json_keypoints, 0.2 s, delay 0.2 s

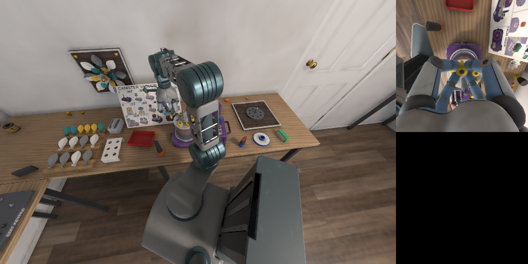R 307 -360 270, 1 0 -100, -39 -92 -1, 22, tips 0 -21 157, 20 0 158, 0 20 158, -20 0 158. Base. Head -69 52. Camera -34 93 778, 22 -57 -79, -93 -36 0
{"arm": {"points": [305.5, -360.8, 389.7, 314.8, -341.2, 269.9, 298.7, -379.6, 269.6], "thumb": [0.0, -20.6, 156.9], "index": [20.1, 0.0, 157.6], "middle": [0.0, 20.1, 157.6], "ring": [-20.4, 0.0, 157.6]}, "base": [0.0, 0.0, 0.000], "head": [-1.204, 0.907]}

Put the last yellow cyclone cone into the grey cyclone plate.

{"arm": {"points": [285.0, -379.8, 386.2, 290.5, -367.4, 266.3, 280.2, -392.0, 266.2], "thumb": [0.0, -12.2, 153.1], "index": [3.9, 0.0, 149.2], "middle": [0.0, 4.0, 149.1], "ring": [-4.2, 0.0, 149.2]}, "base": [-0.1, 0.0, 0.000]}
